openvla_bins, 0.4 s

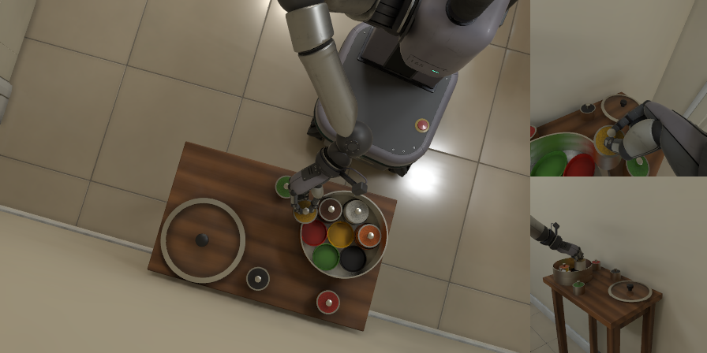R 84 69 1245, 5 70 71, -99 10 -2, 3, tips 12 28 104, 13 49 105, 6 37 53, -8 35 47. Base. Camera 1388, 0 -11 -99

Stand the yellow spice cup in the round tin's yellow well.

174 154 124 129 127 115 1 129 128 129 128 128 128 128 128 128 127 129 127 128 128 128
